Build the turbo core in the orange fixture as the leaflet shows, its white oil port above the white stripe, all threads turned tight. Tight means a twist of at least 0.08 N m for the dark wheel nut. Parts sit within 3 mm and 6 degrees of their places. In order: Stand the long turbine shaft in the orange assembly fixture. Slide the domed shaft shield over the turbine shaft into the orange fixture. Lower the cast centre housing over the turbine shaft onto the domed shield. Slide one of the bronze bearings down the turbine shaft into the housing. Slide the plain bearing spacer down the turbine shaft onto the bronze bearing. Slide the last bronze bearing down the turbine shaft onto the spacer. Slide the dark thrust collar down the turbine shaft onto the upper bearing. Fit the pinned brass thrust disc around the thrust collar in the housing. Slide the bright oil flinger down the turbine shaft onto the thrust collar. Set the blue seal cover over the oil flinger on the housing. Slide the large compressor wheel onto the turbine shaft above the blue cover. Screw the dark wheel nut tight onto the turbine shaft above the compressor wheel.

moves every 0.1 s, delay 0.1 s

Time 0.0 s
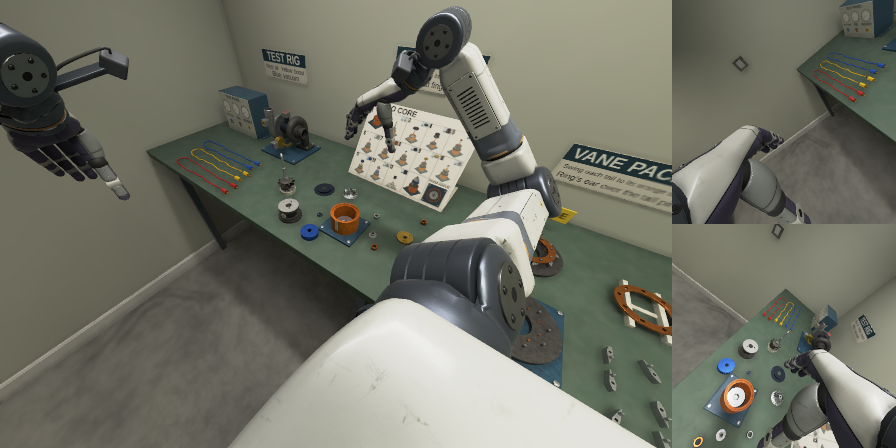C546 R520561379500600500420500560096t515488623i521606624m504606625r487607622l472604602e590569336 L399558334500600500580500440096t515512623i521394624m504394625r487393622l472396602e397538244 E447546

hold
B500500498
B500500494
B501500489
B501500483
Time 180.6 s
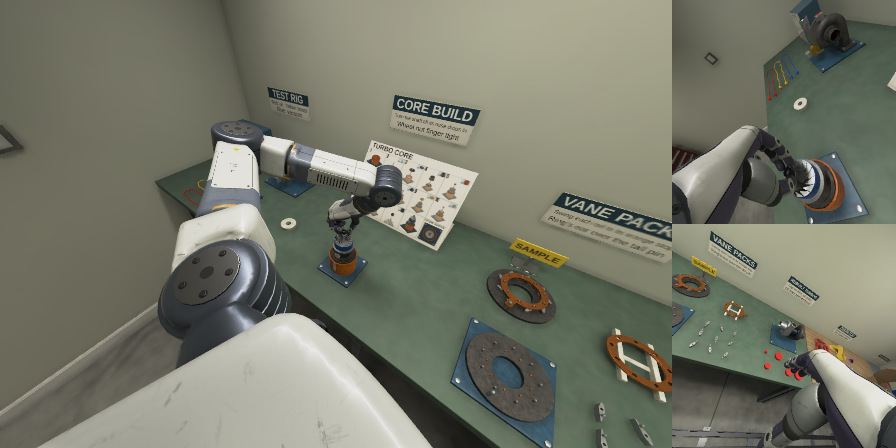C543 R631562160500600500584500554096t515488623i521606624m504606625r487607622l472604602e566569109 L506618370500600499588500453011t515467624i524441625m506440625r490460566l478461560e449552362 E557543

Lt500501500i500505500m500504500
Lt500499500i500501500m501500500
Lt500495498i499502499m500501499r500500499l501500499
Lt501489497i499503498m500503498r500500497l501499498
L500500499500501500500t501487496i499505498m499505498l501499497
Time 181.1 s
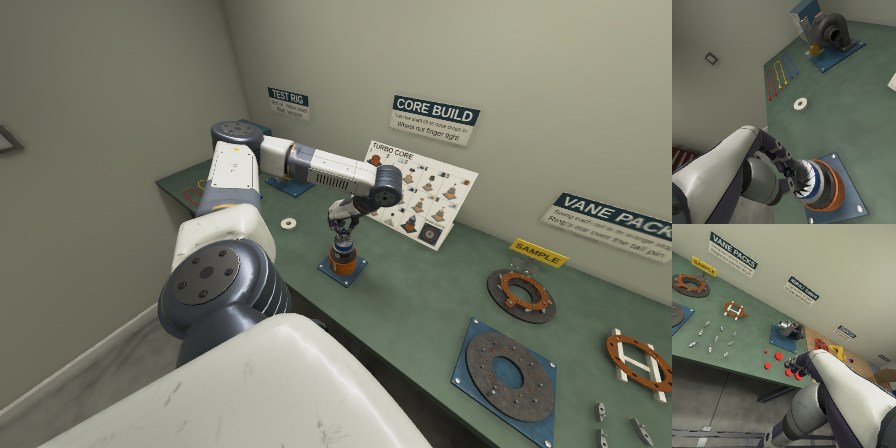C543 R631562160500600500584500554096t515488623i521606624m504606625r487607622l472604602e566569109 L506618370500600499588500453009t515467625i524443626m507441625r490460566l478461560e449552362 E557543

L500500500500511500500t501489497i499505498r500500497
L500500500500523499500r500500497l501500497
L499500500500538499500r500500497
L499500500500549499500r500500497l500500498
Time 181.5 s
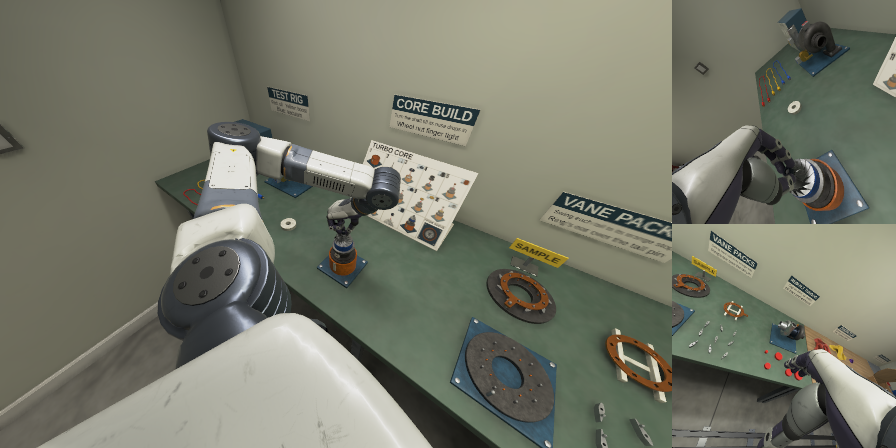C543 R631562160500600500584500554096t515488623i521606624m504606625r487607622l472604602e566569109 L506618370500600499580500440006t516464624i524444625m506442625r490460562l479460556e447552362 E557543

L499500500500554500500t500490497r500500497l500500498
L500500500501556500500e446512469
L500500500501556499500r500499497l500499498
L500500500500556499500e444517457
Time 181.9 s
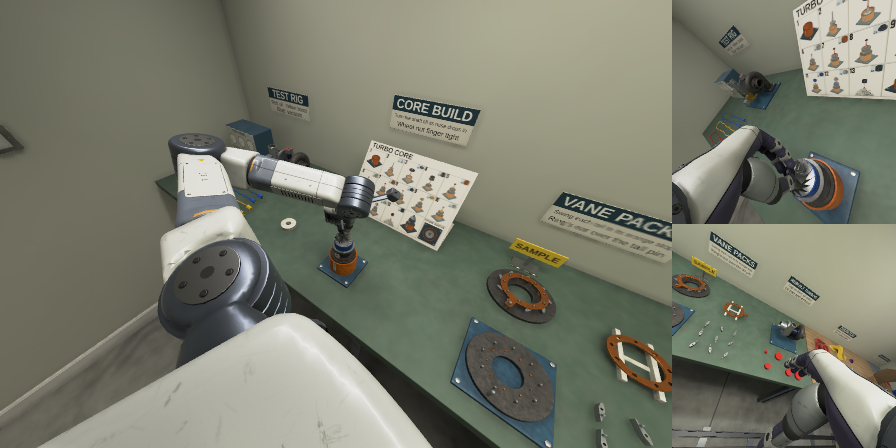C543 R631561160500600500584500554096t515488623i521606624m504606625r487607622l472604602e566569109 L506618370500600499519499402006t516465624i524444625m506443625r490460559l479460554e429555353 E557543

L500500500500554499500
L500501500500550499500r500499499l500499499
L500501500500547499500
L500500500499543499500
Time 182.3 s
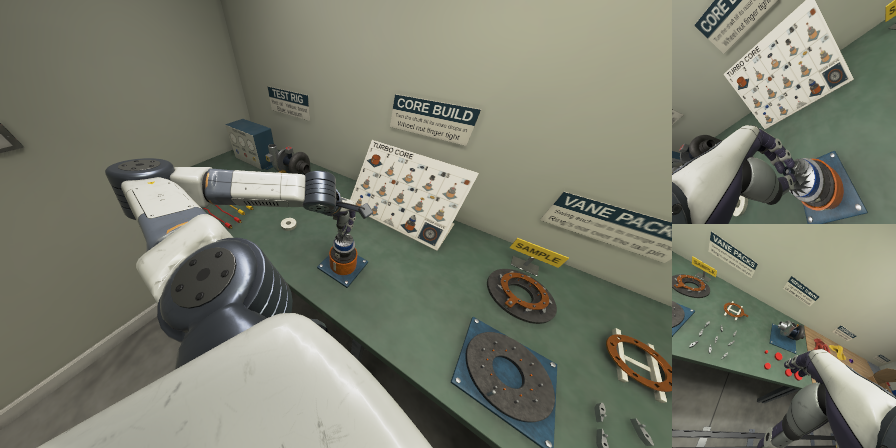C543 R632561160500600500584500554096t515488623i521606624m504606625r487607622l472604602e567569109 L506618370499600499446499416006t516464624i524444625m506442625r490459557l478459552e411560338 E557543

L500500501499541499500r500499499l500499499
L500501501500540499500e499496499
L500500501501540498500
L501500500500541499500
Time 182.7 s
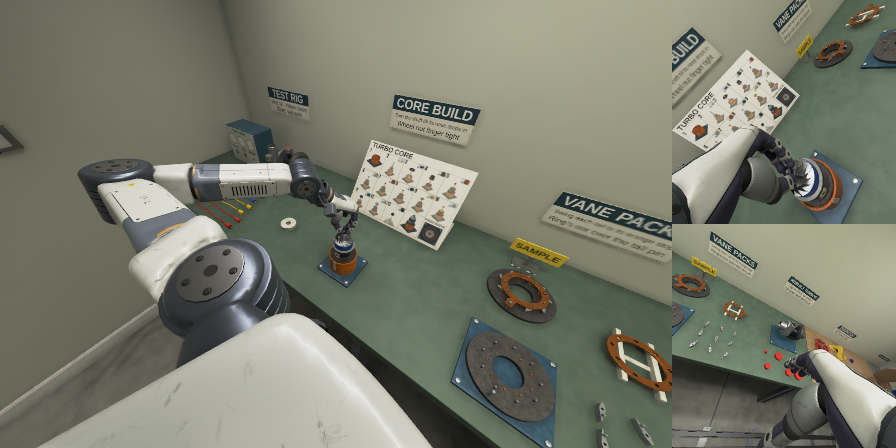C543 R631561160500600500584500554096t515488623i521606624m504606625r487607622l472604602e566569109 L506618370499600499408499461006t516464624i524444625m506442625r490458556l478458551e407557334 E557543

L501500500500544500500e514504516
L501500500500547500500
L501500500500551499500
L501501500500554499500
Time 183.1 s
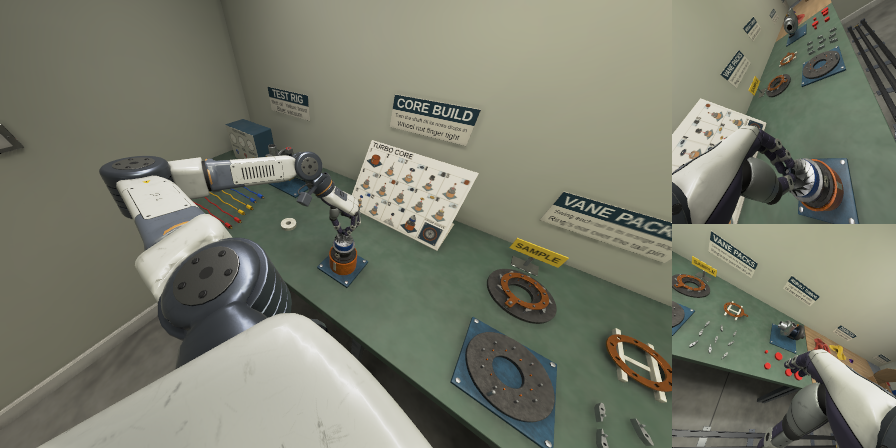C543 R631561160500600500584500554096t515488623i521606624m504606625r487607622l472604602e567569109 L506618370499600500402500521006t516464624i524444625m506442625r490458556l478458551e412558340 E557543

L501500500500556500500
L501500499500557500500
L501500499500556500500t499490497r499499500
L500500499500556500500
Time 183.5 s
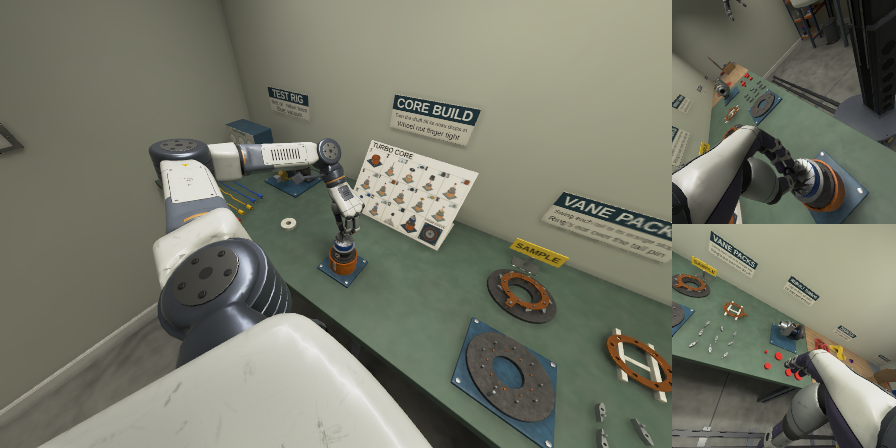C543 R631561160500600500584500554096t515488623i521606624m504606625r487607622l472604602e567569109 L506618370501600500445500584006t516464624i524444625m506442625r490458556l478458551e428555352 E557543

L500501500500557501500
Re500501500 L500501500500557501500e541492516
L500500500501556501500
L500500500501556500500
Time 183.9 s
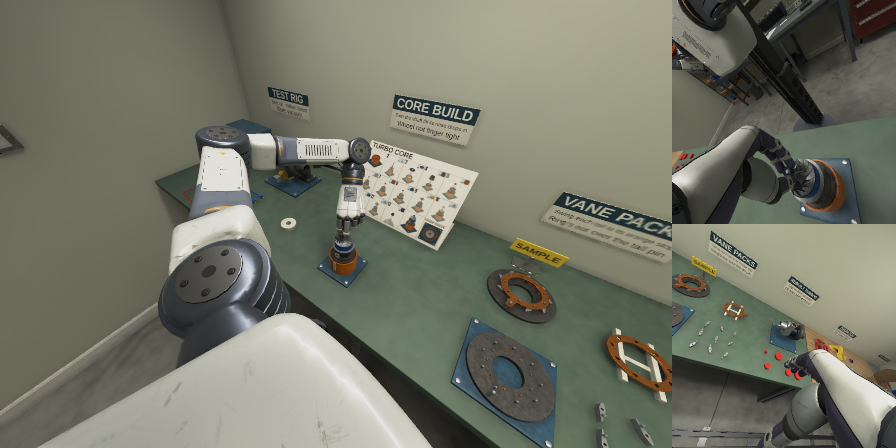C543 R631561160500600500584500554096t515488623i521606624m504606625r487607622l472604602e567569109 L506618370501600499532501595006t515464624i524444625m506442625r489457556l478458551e448552362 E557543

L499501499501549501500
L499500499501540501500e514494503
L500500500501525501500
hold
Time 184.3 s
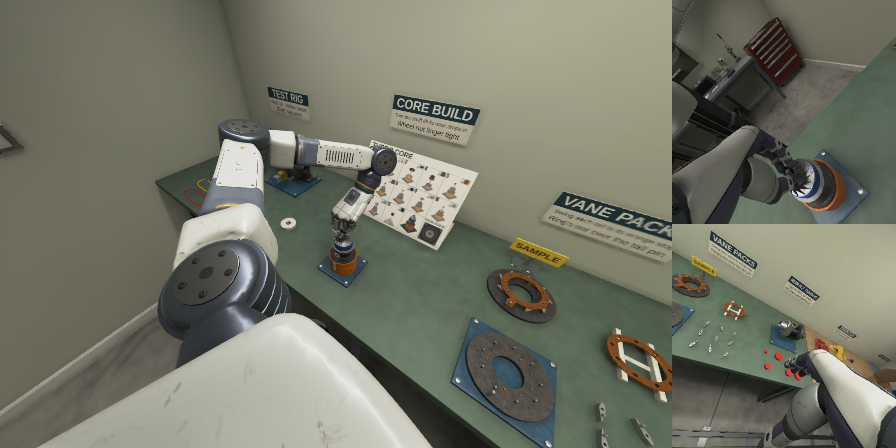C543 R631561160500600500584500554096t515488623i521606624m504606625r487607622l472604602e566569109 L506618370501600499579500561006t515464624i524444625m506442625r489457556l478458551e453551363 E557543

L499500500500502500500
hold
hold
Lt499494498i499503499m500503498
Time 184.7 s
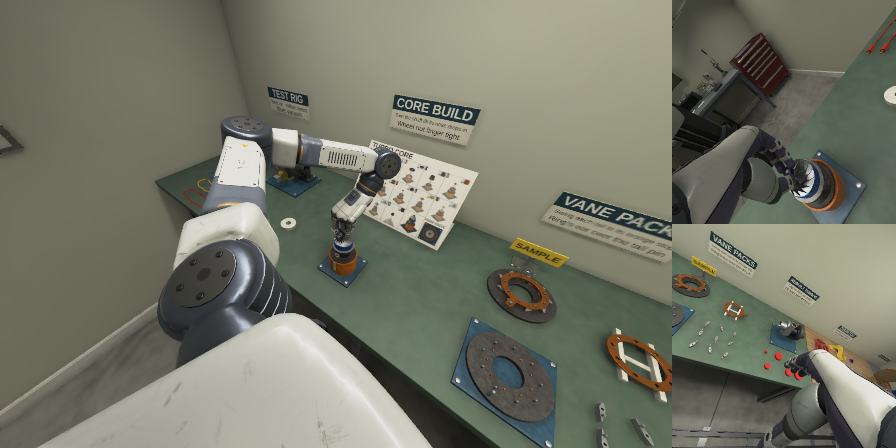C543 R631561160500600500584500554096t515488623i521606624m504606625r487607622l472604602e567569109 L506618370500600499585500553006t515464624i524444625m506442625r489457556l478458551e454550363 E557543

Lt500499500i500501500m500501500
Lt500502500i500498500m500498500
Lt500503500i500496500m500496500
Lt500506500i500492500m500493500r500500501l500500501
Lt500506500i500492500m500494500r500502503l501502503
Li500495500r500502506l501502506
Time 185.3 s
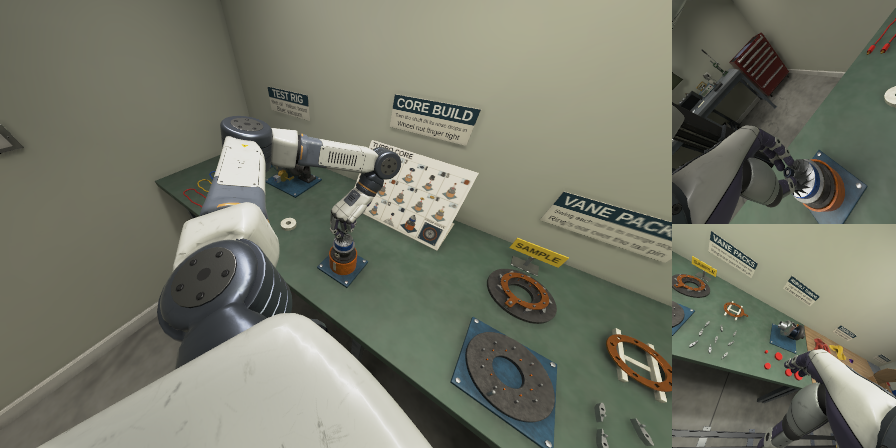C543 R631561160500600500584500554096t515488623i521606624m504606625r487607622l472604602e567569109 L506618370500600499585500553019t515470624i524437625m506436625r490458557l478458552e454550363 E557543

Lt500502500m501499500r500501504l500501503
L500500500500496500500l501502503
L500500500500485500500r500500502l501502503
L500501500500472500500
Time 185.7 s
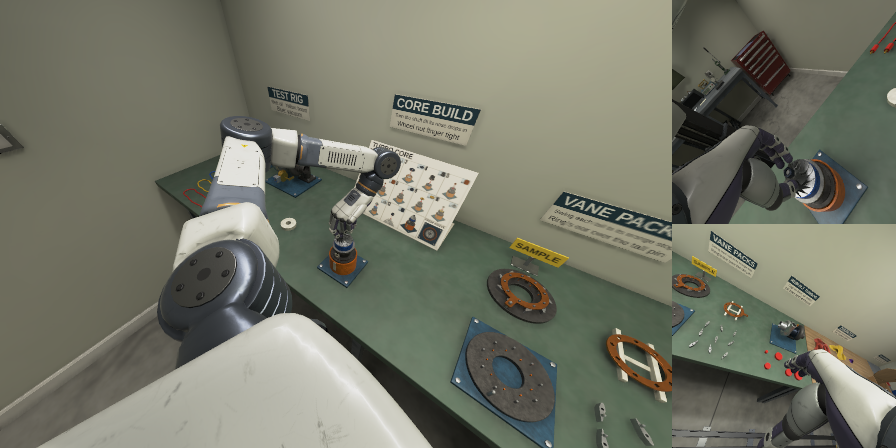C543 R631561160500600500584500554096t515488623i521606624m504606625r487607622l472604602e567569109 L506618370500600499582500557022t515472624i524435625m506435625r490459561l478461556e454550363 E557543

L500501500500459500500t500499500r500500502
L500500500500450500500r500500502l500500501
L500500501500445500500r500500502l500499501
L499500500500445500500
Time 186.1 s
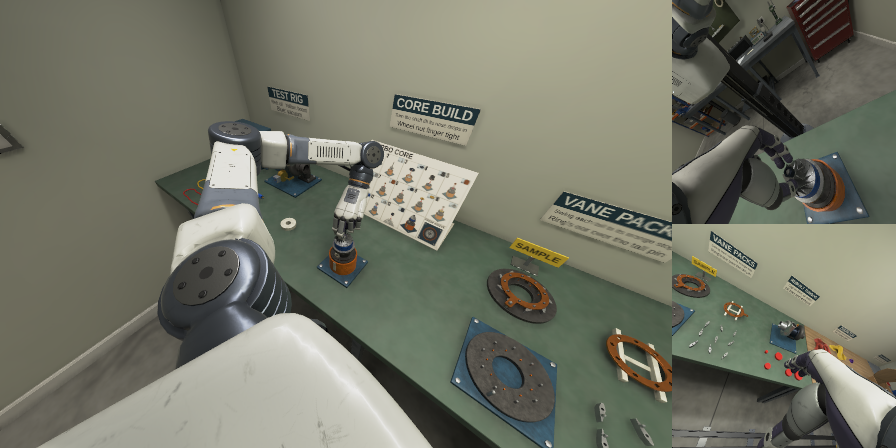C543 R631561160500600500584500554096t515488623i521606624m504606625r487607622l472604602e566569109 L506618370500600500534500594022t515472624i524435625m507435625r490459564l479462559e448552362 E557543

L499499500500445500500r500500501
L500499499500445500500r500501501
L500500500500445500500
L500500500500445499500e456509471
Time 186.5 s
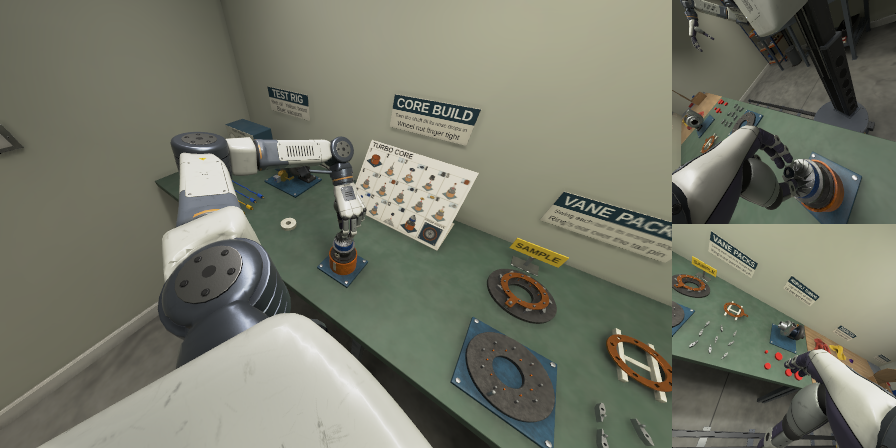C543 R631561160500600500584500554096t515488623i521606624m504606625r487607622l472604602e567569109 L506618370499600500456500590022t515472624i524435625m507435625r490460566l478461559e433554356 E557543

L499500499500444499500
L500500499501445500500e460509466
L500500499501446500500
L501500499501450499500
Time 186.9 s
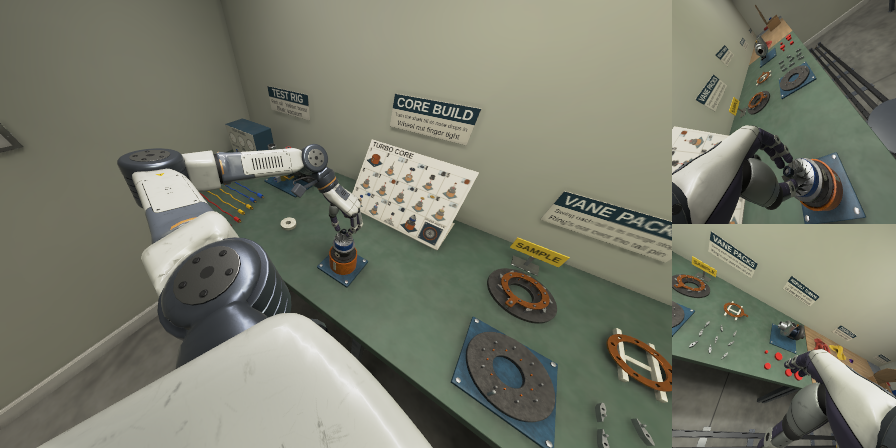C543 R632561160500600500584500554096t515488623i521606624m504606625r487607622l472604602e567569109 L506618370499600499403499523021t515472624i524435625m507435625r490460566l478461559e413558341 E557543

L500500499500455500500
L501499499500459500500
L501500500500461500500
L501500500500461500500
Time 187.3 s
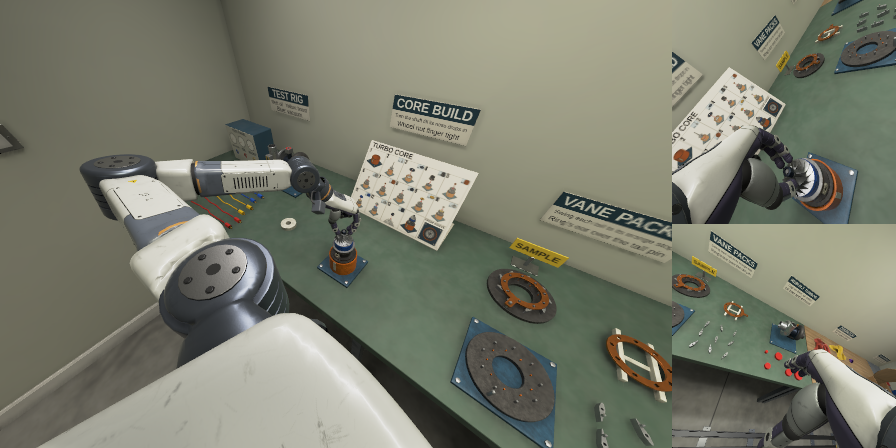C543 R631561160500600500584500554096t515488623i521606624m504606625r487607622l472604602e566569109 L506618370499600499405499469021t515472624i524435625m507435625r490460566l478461559e408556335 E557543

L500500500500461500500e502503501
L500500500500460500500e505515505
L500500501501455500500e514518514
L501499501501451500500
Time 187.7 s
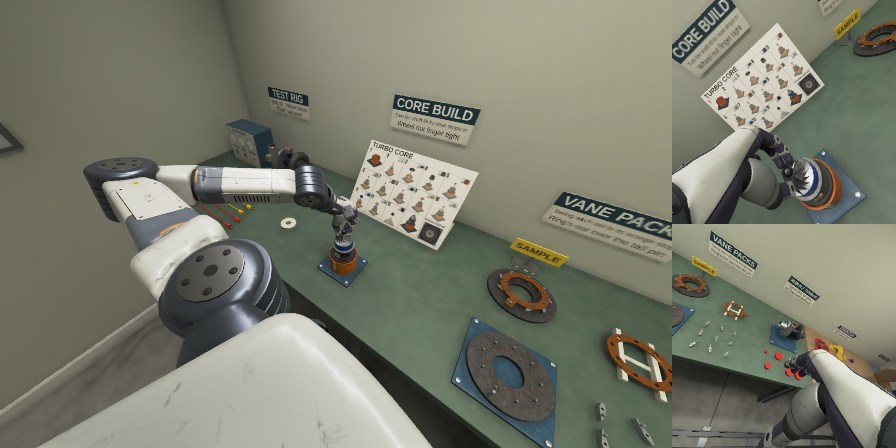C543 R631561160500600500584500554096t515488623i521606624m504606625r487607622l472604602e567569109 L506618370500600499436499423021t515472624i524435625m507435625r490460566l478461559e408557336 E557543

L501500501500447500500
L501501501500445501500
L501501501500444502500
L500500500500444502500
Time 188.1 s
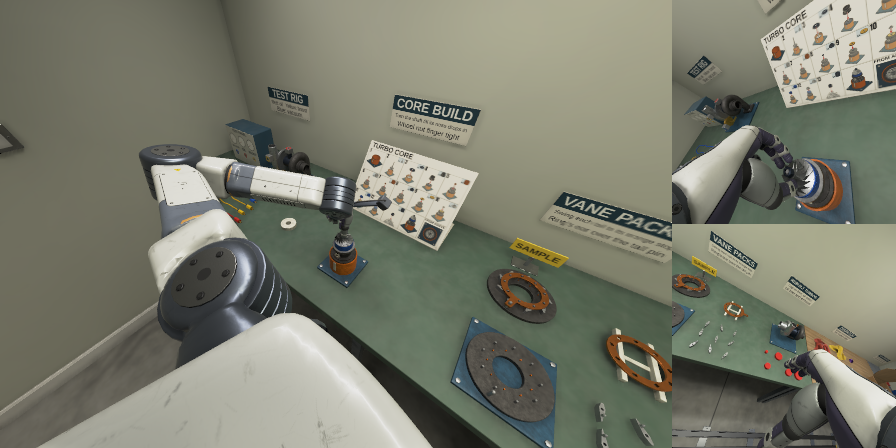C543 R631561160500600500584500554096t515488623i521606624m504606625r487607622l472604602e567569109 L506618370501600500507499400021t515472624i524435625m507435625r490460566l478461559e422557348 E557543

L500500500499444501500
L500500500499446501500e548489520
L500500499499454502500
L500500499499465502500
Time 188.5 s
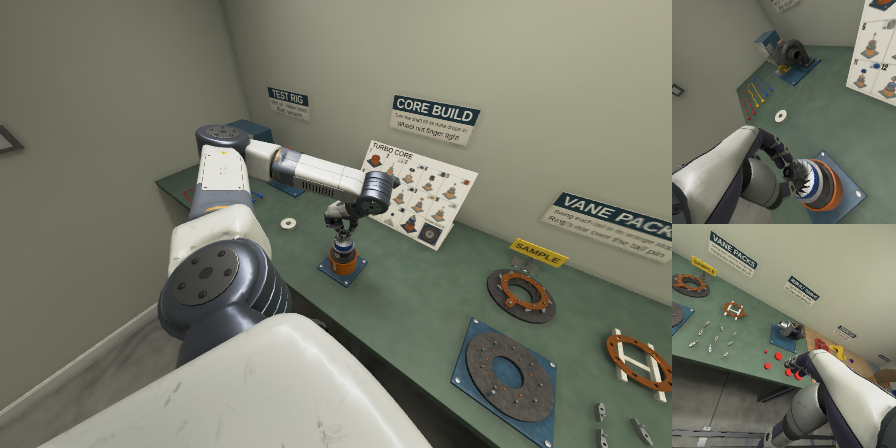C543 R631562160500600500584500554096t515488623i521606624m504606625r487607622l472604602e566570109 L506618370501600500574499433021t515472624i524435625m507435625r490460566l478461559e443553360 E557543

L500501499499480501500
L500500500
hold
hold
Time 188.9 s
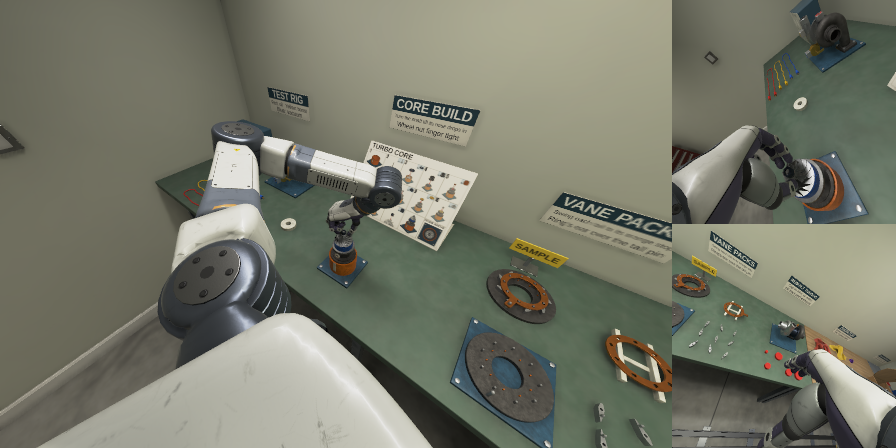C543 R631562160500600500584500554096t515488623i521606624m504606625r487607622l472604602e566570109 L506619370500600500589500454021t515472624i524435625m507435625r490460566l478461559e449552362 E557543

L500500500500500500500
Lt500495500i500504500m500504500
hold
Lt500495500i500504500m500505500
Lt500495500i500504500m500505500
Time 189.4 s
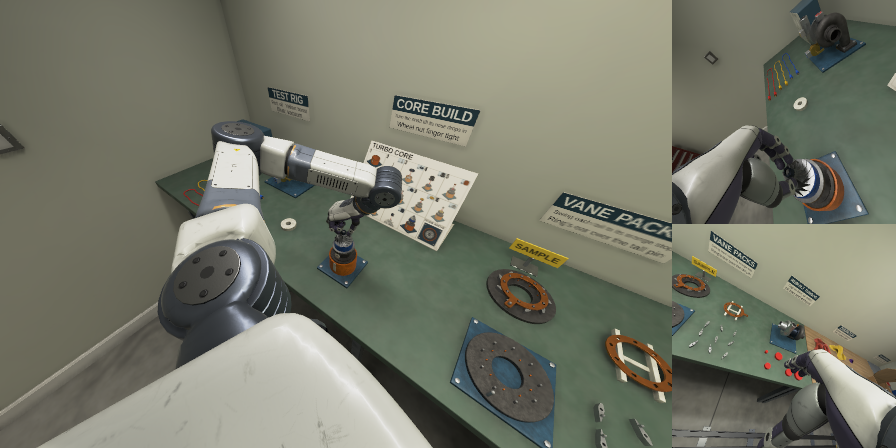C543 R631562160500600500584500554096t515488623i521606624m504606625r487607622l472604602e566570109 L506619370500600500589500454016t515468624i524437625m507438625r490460566l478461559e449552362 E557543

Lt500496500i500504500m500505500
Lt499500500i500505500m500505500
Li500505500m499500500
Li500505500
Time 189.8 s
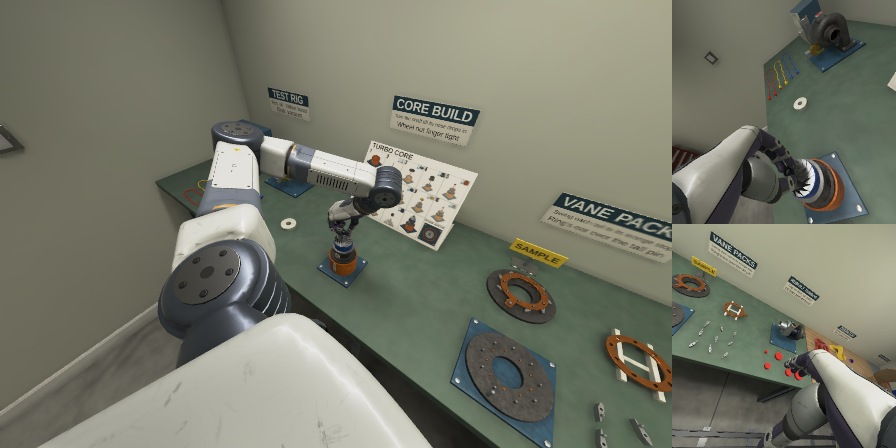C543 R631562160500600500584500554096t515488623i521606624m504606625r487607622l472604602e566570109 L506618370500600500589500454009t515466625i524442625m507442626r490460566l478461559e449552362 E557543

Lt500493498i499500499m500502498
Lt501488497i499501499m500505498r500499498l501500498
Lt501490498i499500499m500504499r500500497
Lt501491498i499503499m500505499l501500497
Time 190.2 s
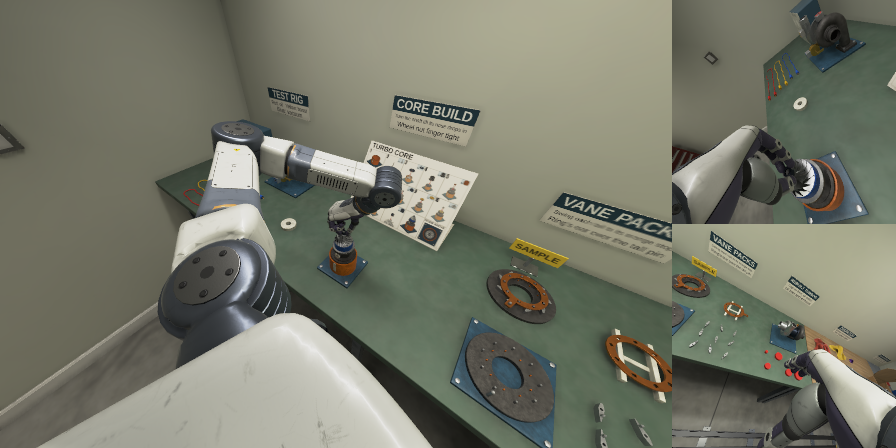C543 R631562160500600500584500554096t515488623i521606624m504606625r487607622l472604602e566570109 L506619370500600500589500453007t515465624i524443625m506442625r490460565l479461558e449552362 E557543

L499500500500506500500m500505498r500500497
L499500500500518500500r500500497l501500498
L499500500500533499500l500500498
L500500500500545499500r500500497l500500498
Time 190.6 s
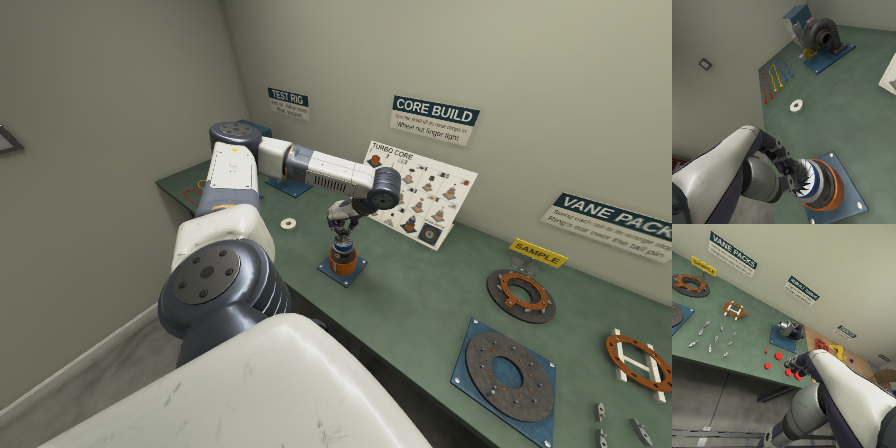C543 R631562160500600500584500554096t515488623i521606624m504606625r487607622l472604602e566570109 L506619370500600499579500439007t516465625i524443625m506442625r490460561l479461556e445553361 E557543

L500500500500553500500
L500500500500555500500t499490496i499504498r500499497l500499498e449511474
L500500500500555499500t499489496i499505498m500505498e443515464
L500500500500556499500t499488496m500506498r500499498l500499498
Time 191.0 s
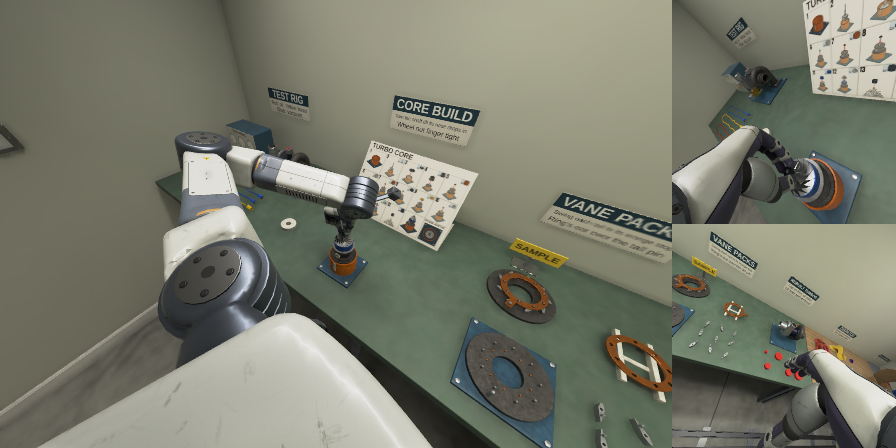C543 R631561160500600500584500554096t515488623i521606624m504606625r487607622l472604602e567569109 L506618370500600499517499401007t516465625i524443625m506443625r490460559l478460553e425556351 E557543

L500500500500555499500r500499498
L500500500501552499500l500499499
L500500500500549499500r500499499l500499499
L501500500499544499500e481499480
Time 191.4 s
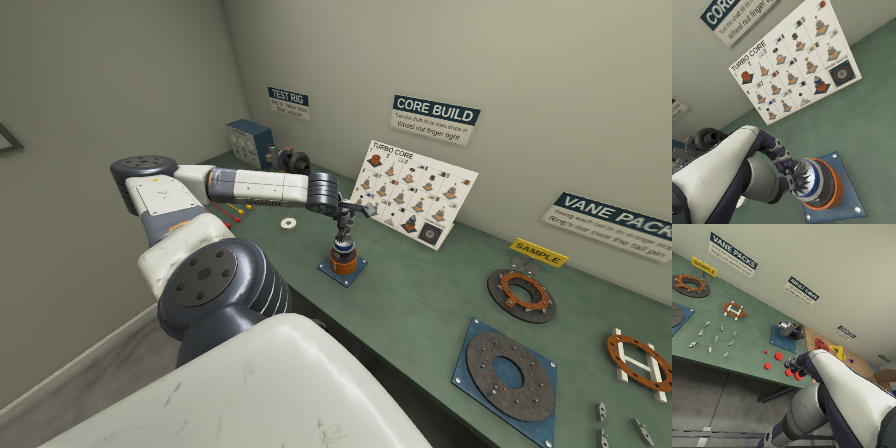C543 R632561160500600500584500554096t515488623i521606624m504606625r487607622l472604602e567569109 L506618370499600499452499413007t516464624i524443625m507442626r490459557l478459552e412559339 E557543

L500500500499542499500
L500500500500540499500r499498499
L500500501500540499500e501498502
L501500501500540499500
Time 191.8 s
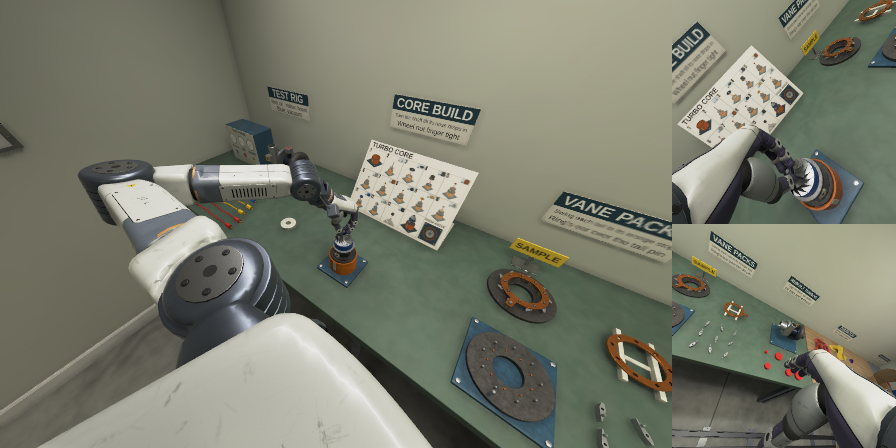C543 R631561160500600500584500554096t515488623i521606624m504606625r487607622l472604602e567569109 L506618370499600499410499456006t516464624i524443625m507442626r490458556l478459551e407557334 E557543

L501500500500542499500
L501500500500546499500e516503518
L501500500500549499500t498492498i500503500m499505498
L501500499500553500500i500503499
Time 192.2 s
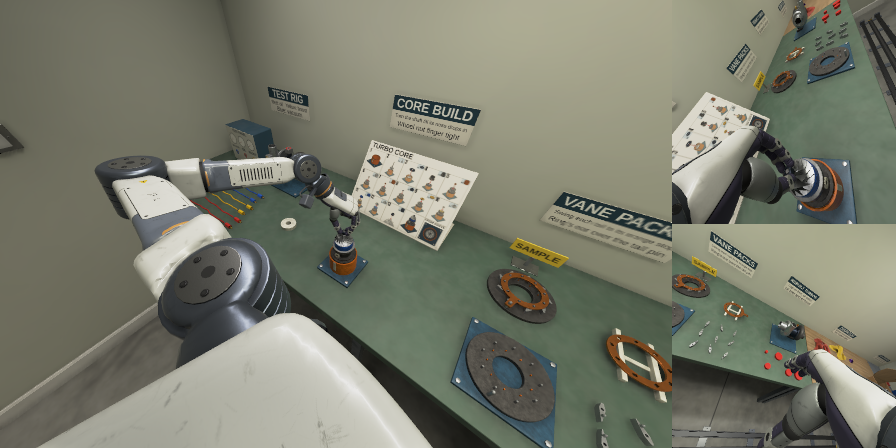C543 R632561160500600500584500554096t515488623i521606624m504606625r487607622l472604602e567569109 L506618370500600500401500514006t516464624i524443625m507442626r489457556l478458551e411558339 E557543

L501500499500556500500t498490497i499504499m499506497
L501500500500557500500t499489496m500506497
L500500500500556500500t499488496
L500500499500556500500
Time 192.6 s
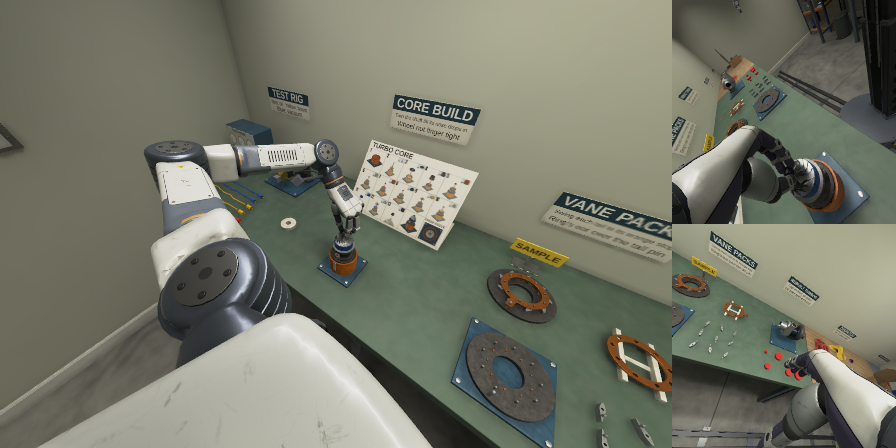C543 R631561160500600500584500554096t515488623i521606624m504606625r487607622l472604602e567569109 L506618370501600500447500585006t516464624i524443625m506443625r489457556l478458551e430555354 E557543

L500500499500556500500i499504498
Re500501500 L500500499500556501500e542491518
L500500500501556501500
L500500500501557501500
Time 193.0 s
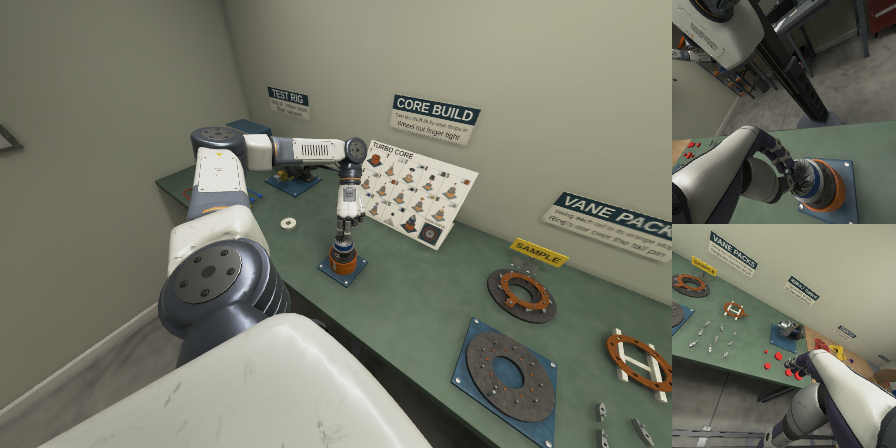C543 R631561160500600500584500554096t515488623i521606624m504606625r487607622l472604602e567569109 L506618370501600499513501599006t516464624i524443625m506443625r489457556l478458551e443553360 E557543

L500500499501553501500
L500500499501544500500
L499500500500531500500
L499500500500516501500t498493498i500503500m500505498
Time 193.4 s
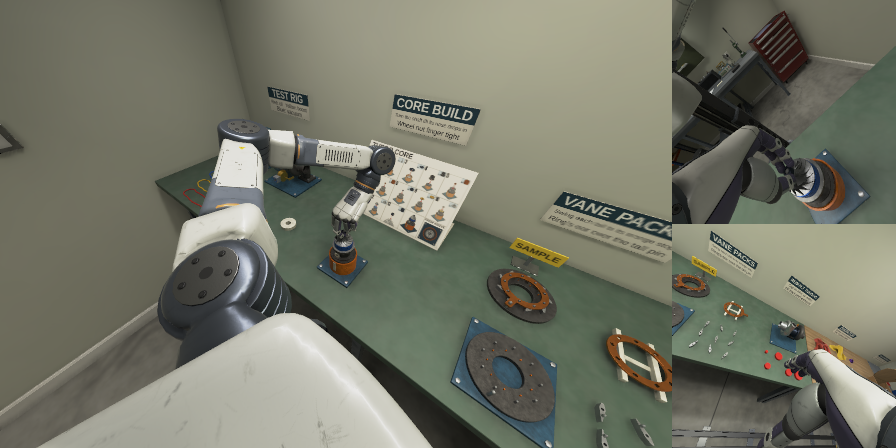C543 R631561160500600500584500554096t515488623i521606624m504606625r487607622l472604602e566569109 L506618370501600499576500565006t516464624i524443625m506443625r489457556l478458551e453551363 E557543

hold
hold
Li499502499
Lt499493498m500504498
